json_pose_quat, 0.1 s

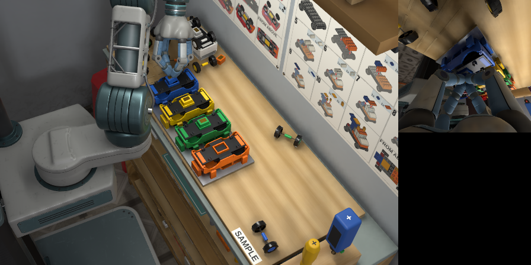R 421 175 116, -29 -46 -84, 19 -89 42, 5, tips 0 -11 155, 14 0 154, 0 13 155, -9 0 151. Base. Camera 51 -813 1135, 26 57 -78, 91 -42 0
{"arm": {"position": [0.421, 0.175, 0.116], "rotation": [0.231, 0.957, 0.060, -0.167], "gripper": 0.005, "thumb": [0.000, -0.011, 0.155], "index": [0.014, 0.000, 0.154], "middle": [0.000, 0.013, 0.155], "ring": [-0.009, 0.000, 0.151]}, "base": [0.000, 0.000, 0.000]}

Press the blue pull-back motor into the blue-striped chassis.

{"arm": {"gripper": 0.000, "thumb": [0.000, -0.010, 0.154], "index": [0.012, 0.000, 0.152], "middle": [0.001, 0.010, 0.153], "ring": [-0.008, 0.000, 0.150]}}
